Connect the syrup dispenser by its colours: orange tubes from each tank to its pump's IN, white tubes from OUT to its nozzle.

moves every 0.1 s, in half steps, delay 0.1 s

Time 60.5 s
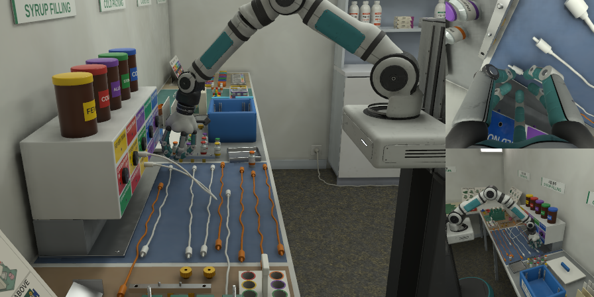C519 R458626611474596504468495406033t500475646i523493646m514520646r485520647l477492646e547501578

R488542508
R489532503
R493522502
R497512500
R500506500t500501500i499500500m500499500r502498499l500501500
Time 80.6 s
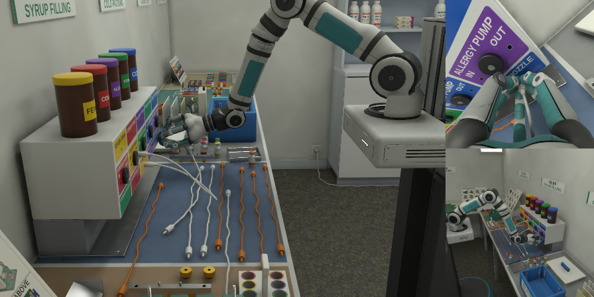C519 R449609608404529497529594484011t500491645i512497646m509513646r491512647l489498646e551501586

R511498497t500500499i500500499r500500499l500500499
R518498498t500500499i500500499m500500499r500500499l500500499
R528494499t500498499i501500499m501502499r498502500l498499500
R535488500t500491500i507498499m504506499r496506500l492497500
R538480500t500487501i511497499m506508500r495508500l489496500
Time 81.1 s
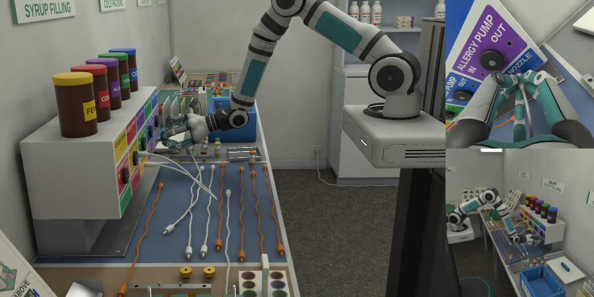C519 R454609607404529497529594484016t500488644i514495646m511515646r490514646l487497646e553498586

R537476499t500490502i509497501m504506501r497505501l491496501
R523482499i505498501m502503501
Rm500500501r499501500
Rm499499501
hold
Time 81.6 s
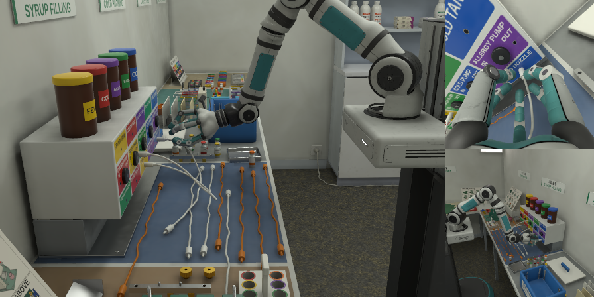C519 R460605607404529497529594484034t500476646i523492646m515521647r486520647l477493646e556495586

R504494498496502499500m499499500
R513472495480510495500
R521448489460522490500
R528430466436534487500
R530426441417540486500
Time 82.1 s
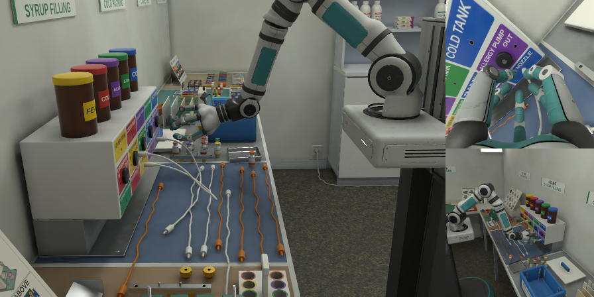C519 R462598606406533501530587460033t500476646i523492646m514520647r485520646l477493646e563484579

R524440424410542485500
R515458416409544484500
R509472410409546484500
R506482411409548484500
R504488416412550484500
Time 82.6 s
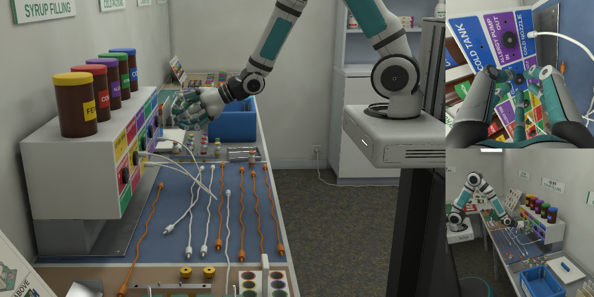C519 R467587587412547505511530405033t500476646i523492646m514520647r485520646l477493646e574472564

R503490421416550485500
R503492421420552483500
R503494421423554480500
R500492418449540469500
R498490417480520460500
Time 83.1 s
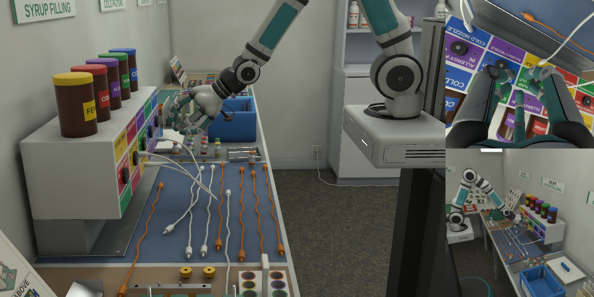C519 R468585562425566502458454421033t500476646i523492646m514520647r485520646l477493646e582467552

R499490415488518457500
R501492414483528457500
R502496415469548466500
R502496418457568476500
R503500421454580479500
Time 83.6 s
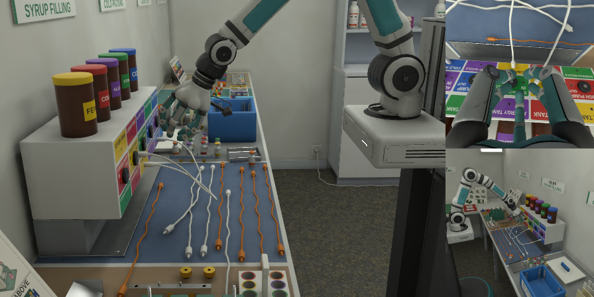C519 R467584538453588503422461451033t500476646i523492646m514520647r485520646l477493646e578468544

R501504419455584478500
R498518419458588475500
R495532420464590472500
R494552427469592469500
R493574439475592466500
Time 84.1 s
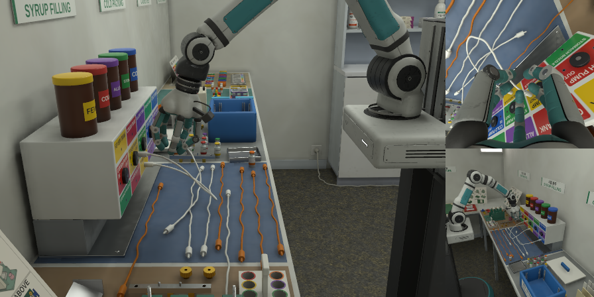C519 R467589516476597498410478538033t500476646i523492646m514520647r485520646l477493646e565477536

R493594458485570469500
R492610476496534478500
R494604489499508486500
R496580496501500493500
R499546501500498497500
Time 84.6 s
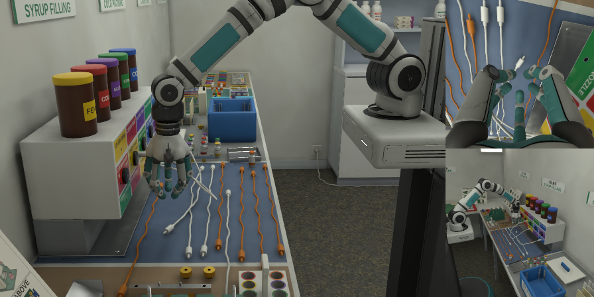C519 R465616507497600497431501572033t500476646i523492646m514520647r485520646l477493646e547495530

R501518501
R502500504500500500500
hold
R501498501
hold
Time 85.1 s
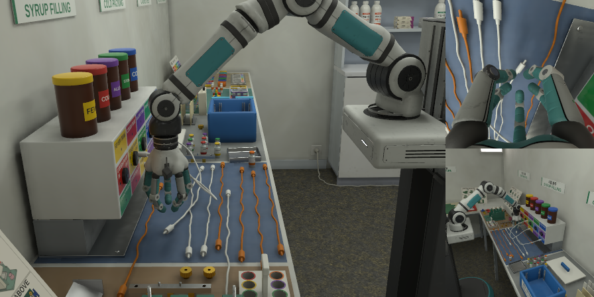C519 R465620507498600497431501572033t500476646i523492646m514520647r485520646l477493646e546497530

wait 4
R502496504
hold
hold
hold
R503526500500496500500
R503554497499492501500
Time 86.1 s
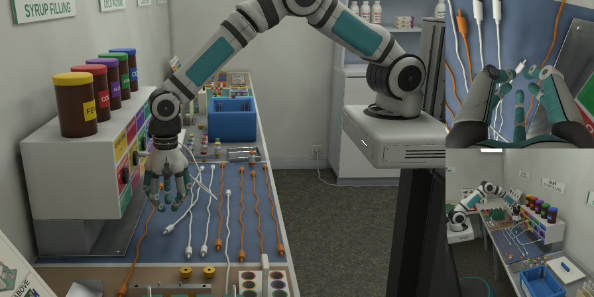C519 R465622507498600497430501571033t500476646i523492646m514520647r485520646l477493646e545498530

R503562497
R501552499
R501538501
R501522501500498500500
R501512501
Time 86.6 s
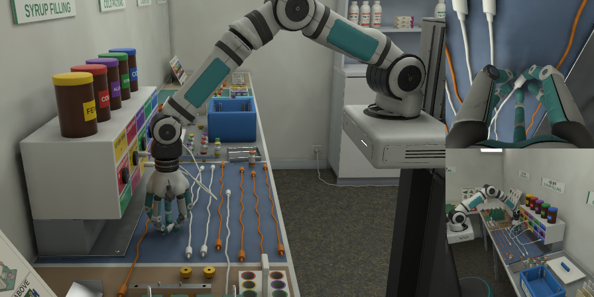C519 R465635506498600497428501569033t500476646i524492646m514520647r485520646l477493646e541505529

R503508503
hold
Rt500501500i501500500m499498499r501499500l501500500
R501500501i500501500m499499499r501500500
Rt500502499i497501499m498496498r502497499l503501499
Rt500502499m498497499
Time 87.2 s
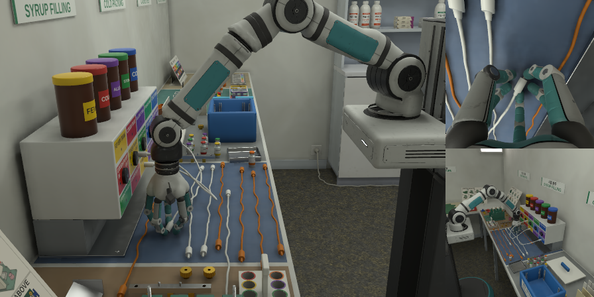C519 R465636506498600497428501569031t500477646i524492646m514519646r486519646l478493646e540506528

R501500501t500502499i497501499l503501499
hold
hold
hold
hold
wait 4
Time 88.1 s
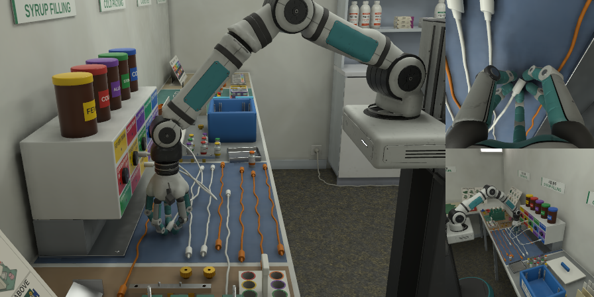C519 R465636506498600497428501569026t500479645i521493645m512516645r487518646l480493645e540506528

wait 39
R501498501499500501500
R503494503486500506500
R504490504472500512500
R506486508465500517500m499499500
R505486510465500517500
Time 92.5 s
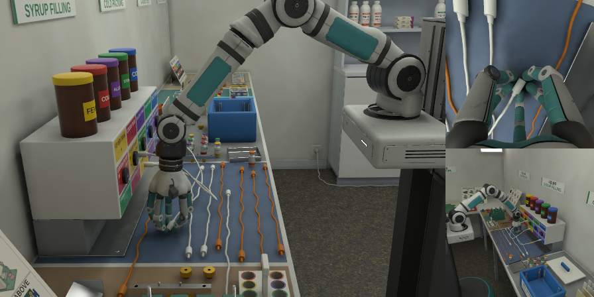C519 R465635506492598483427506568026t500479645i521493645m512516645r487517645l480493645e541503531

R505488510465500517500
R505490510465500517500
R505492510465500517500i499501500
R505492510465500517500
R505492510465500517500
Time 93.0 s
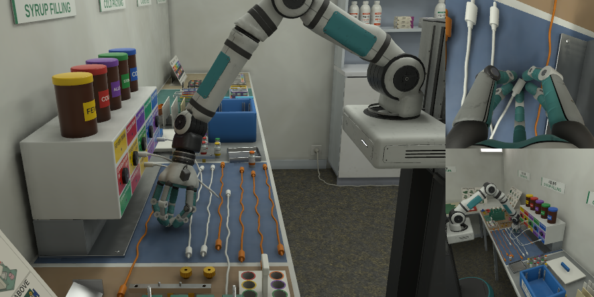C519 R466632508476584451426517565025t500479645i520493645m511515645r487517645l480493645e542498543

R505492510465500517500t500501500
R505494513465500517500r501499500
R506494511462500517500
R506494511464500518500l501501500
R506496511465500517500t500498501i502499501m501502501r499501501l498500501
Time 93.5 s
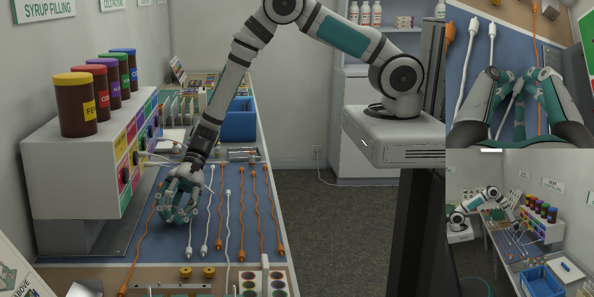C519 R467630509464559428422524558024t500480645i520494645m511515645r488517645l481494645e539504552

R505496513465500517500t500502501i499500501m499499501r501499501l501501501
R505498513465500517500m499498501r502498501l503501501
R506498508476500511500t500504501i497501501m498497501r502497501
Rt500504500i497501501m498496500r503496500l505501500
Rt500505500i496501501m497496500r503495500l505501500
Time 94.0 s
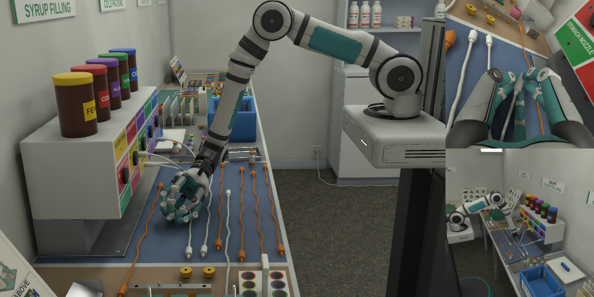C519 R467629511459537417420528552019t500483647i518494647m510514647r489515647l483494647e535513558

Rt500505500i495502500m497496500r504495499l505502500
Rt500505500i494502500m497496500r503495500l505502500
Rt500500499i494502499m500500499r501499499l500501499
Rt500503498i496501497m497496497r503495497l505502497
R503500500t500504498i496501497m496495497
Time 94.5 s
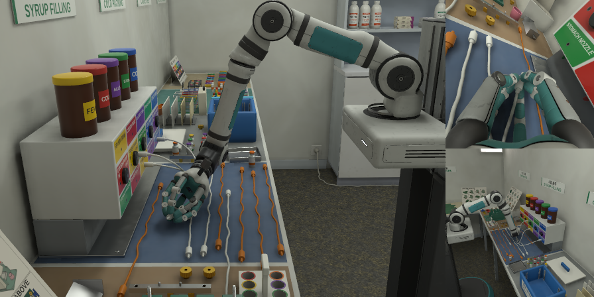C519 R467630511459537417420529552013t500486647i514496648m508512647r492512647l486495647e535513558

hold
Ri497501499
hold
R501498501i498501499
Rt500508495i491503495m493490493r507490494l511504494
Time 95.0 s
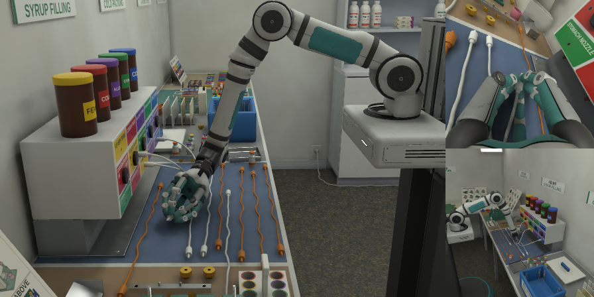C519 R467630511459537417420529552012t500486647i513496647m508511647r492512647l487495647e535513558

R501496501t500516490i481506487m486481484r513481485l521508486
Rt500524484i471509477m480473474r519473475l530511476
R501496501t500525482i470510474m479472471r519472472l532511473
R501494501i470510475m479471471r519472473
R501492501l531512474
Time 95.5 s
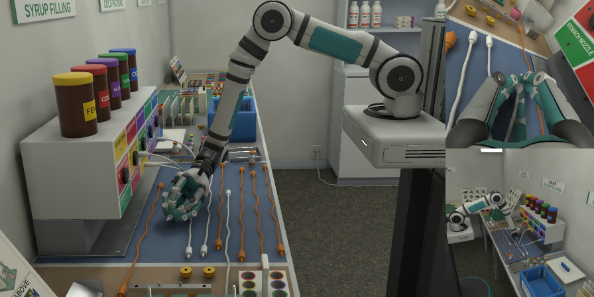C519 R467629511459537417420529552008t500488646i512497645m507510646r493510646l489496645e535513558

R501488501i470509476
R501480501l530512474
R501474501
R501468501
R501472501
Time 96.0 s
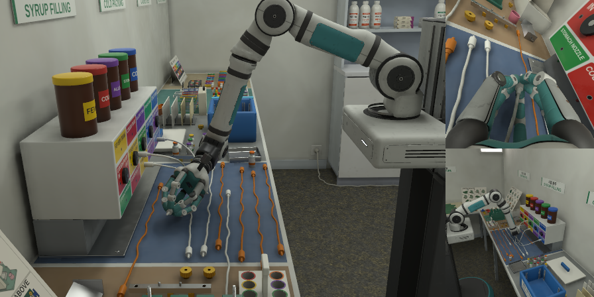C519 R467624511459537417420529552008t500488646i512497645m507510646r493510646l489496645e537509558

R501482501
hold
hold
hold
R531498504500500494500
R564500510498502487500
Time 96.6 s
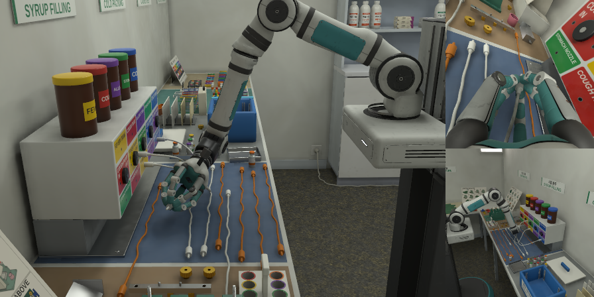C519 R468622511459537417420529552008t500488646i512497645m507510646r494510646l489496645e538506558

R594500516498506482500
R614500518496508478500m479471470l530513475
R623494523495510476500
R620486532495512476500
R611470545495516479500i469510474m480472472r519472473l532511473
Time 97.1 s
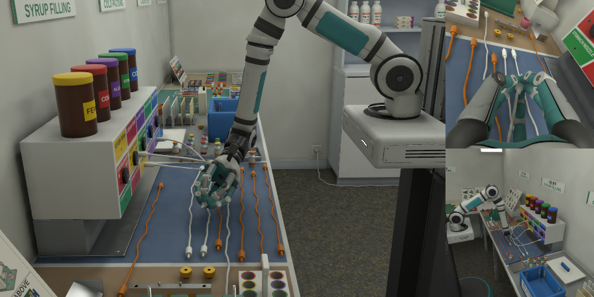C519 R496622516460542419431545557008t500488646i512497645m507510646r494510646l489496645e546495563

R594454560497522486500
R564434572498526496500
R531418581502528504500
R499416586503534508500
R478420589502542507500
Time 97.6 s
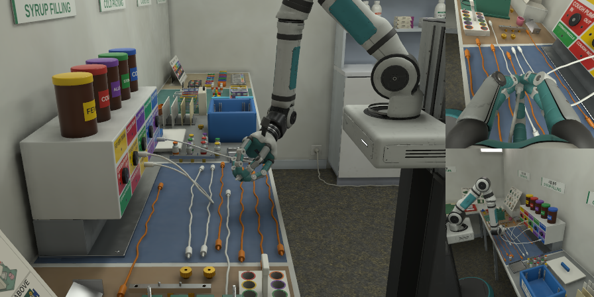C519 R513606534445544429449549570008t500488646i512497645m507510646r494510646l489496645e568477571

R458432589499548504500
R444446590494554500500
R430464591489558498500
R420476589484556496500
R413486586480552498500
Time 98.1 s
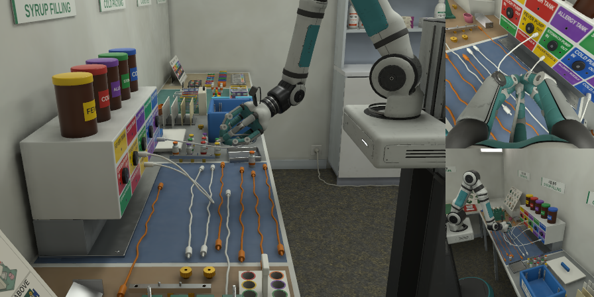C519 R498592559418541460486553584008t500488646i512497645m507510646r494510646l489496645e579470568

R408494581479550499500
R404502577479548499500
R401506575480542504500
R398512566488526508500
R396516556498512509500
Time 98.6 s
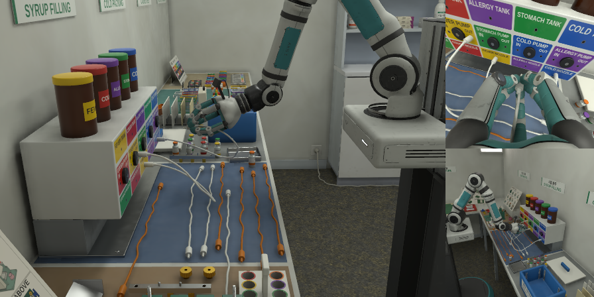C519 R472591581407535490518568571008t500488646i512497645m507510646r494510646l489496645e567478571

R415520536502504507500
R440518515503500506500
R470510503
hold
R501500499
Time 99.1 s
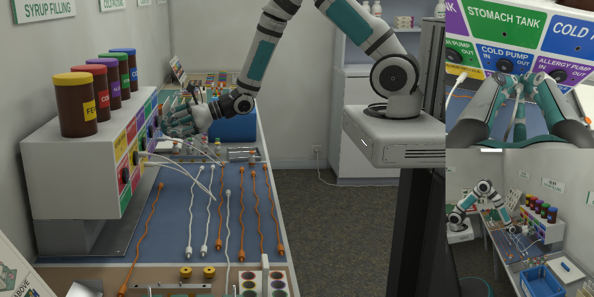C519 R455595588405531492516569571008t500488646i512497645m507510646r494510646l489496645e558486574

hold
hold
hold
hold
hold
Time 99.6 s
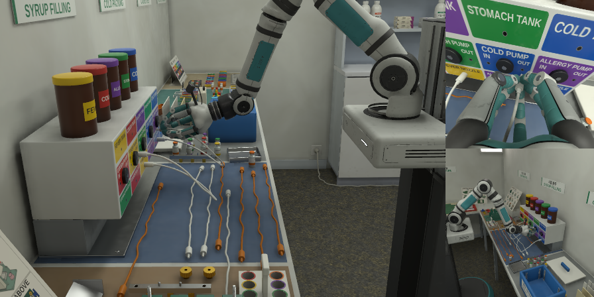C519 R455595588405531492516568571008t500488646i512497645m507510646r494510646l489496645e558486574

R501498501
hold
R497498500499500501500
R493498499500500503500
R490498499
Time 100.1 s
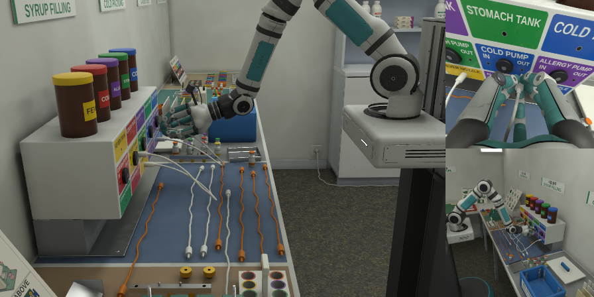C519 R454595588405530492516569571008t500488646i512497645m507510646r494510646l489496645e558487574

R489496500
R490496502
R492498500
R492498500
R492498500
